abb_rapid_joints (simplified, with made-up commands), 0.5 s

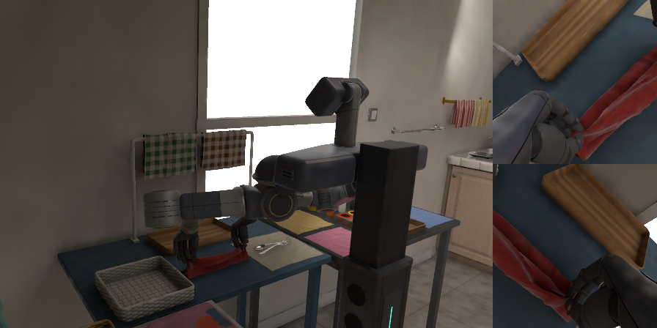R joints 13 60 -82 93 38 -85 65, 453 41 60, -20 0 -98, 96 18 -20, 0, tips 17 43 122, 22 58 125, 5 57 125, -12 52 121, -28 54 109. L joints 68 87 -109 107 67 -50 39, 449 259 63, -20 -1 -98, -97 17 20, 0, tips 16 -46 121, 21 -59 125, 4 -57 124, -13 -54 122, -28 -56 109. Torso joints 565. Base. Camera -689 894 706, 78 -59 -22, -59 -80 4
T_ROB_R: MoveAbsJ [12.6,60.1,-82.0,92.6,37.6,-85.3,65.1], v10, fine, tool0;
T_ROB_R: g_MoveTo 0.0;
T_ROB_R: Set_thumb [16.6,43.2,121.9];
T_ROB_R: Set_index [21.6,57.6,125.0];
T_ROB_R: Set_middle [4.6,56.7,125.0];
T_ROB_R: Set_ring [-12.5,51.7,121.3];
T_ROB_R: Set_little [-27.7,54.4,109.0];
T_ROB_L: MoveAbsJ [67.8,87.1,-109.2,106.6,66.6,-50.0,39.2], v10, fine, tool0;
T_ROB_L: g_MoveTo 0.0;
T_ROB_L: Set_thumb [16.4,-46.2,121.2];
T_ROB_L: Set_index [20.7,-58.8,125.1];
T_ROB_L: Set_middle [4.1,-57.2,123.6];
T_ROB_L: Set_ring [-12.6,-54.2,121.8];
T_ROB_L: Set_little [-27.8,-56.1,109.2];
Set_torso [564.8];
Set_base [0.0,0.0,0.0];

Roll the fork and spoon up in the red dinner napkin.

T_ROB_R: MoveAbsJ [9.3,62.9,-76.8,79.6,47.5,-83.6,55.8], v150, fine, tool0;
T_ROB_R: Set_thumb [17.5,57.2,115.9];
T_ROB_R: Set_index [20.6,47.5,120.9];
T_ROB_R: Set_middle [4.1,52.3,123.1];
T_ROB_R: Set_ring [-12.5,51.6,121.3];
T_ROB_R: Set_little [-27.6,54.4,109.0];
T_ROB_L: MoveAbsJ [58.1,88.0,-107.4,92.3,81.2,-54.8,29.3], v150, fine, tool0;
T_ROB_L: Set_thumb [17.5,-57.2,116.0];
T_ROB_L: Set_index [20.3,-48.1,121.4];
T_ROB_L: Set_middle [3.9,-55.1,122.6];
T_ROB_L: Set_little [-27.7,-56.5,109.2];
Set_torso [563.4];
